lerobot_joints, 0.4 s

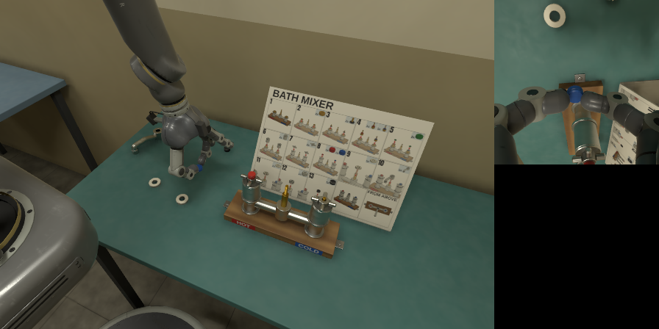R joints -5 32 1 132 -43 18 37, 464 -8 142, 8 -16 -98, 100 2 7, 11, tips 0 -20 158, 30 99 175, 0 14 160, -30 106 172. Torso joints 908. Camera 72 -367 661, 62 34 -70, 49 -87 1
{"j1.pos": -4.6, "j2.pos": 31.7, "j3.pos": 0.7, "j4.pos": 132.2, "j5.pos": -43.0, "j6.pos": 18.2, "j7.pos": 37.0, "grip.pos": 7, "thumb_x.pos": 0.0, "thumb_y.pos": -19.6, "thumb_z.pos": 158.0, "index_x.pos": 30.3, "index_y.pos": 98.9, "index_z.pos": 175.0, "middle_x.pos": 0.0, "middle_y.pos": 14.5, "middle_z.pos": 160.1, "ring_x.pos": -30.3, "ring_y.pos": 105.6, "ring_z.pos": 171.9, "t1.pos": 907.8}

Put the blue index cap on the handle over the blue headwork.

{"j1.pos": 1.5, "j2.pos": 21.5, "j3.pos": 1.5, "j4.pos": 142.3, "j5.pos": -39.2, "j6.pos": 20.4, "j7.pos": 33.8, "grip.pos": 0, "thumb_x.pos": 0.0, "thumb_y.pos": -15.1, "thumb_z.pos": 155.6, "index_x.pos": 30.3, "index_y.pos": 99.5, "index_z.pos": 174.6, "middle_x.pos": 0.0, "middle_y.pos": 7.4, "middle_z.pos": 156.5, "ring_x.pos": -30.3, "ring_y.pos": 108.4, "ring_z.pos": 169.3, "t1.pos": 907.7}
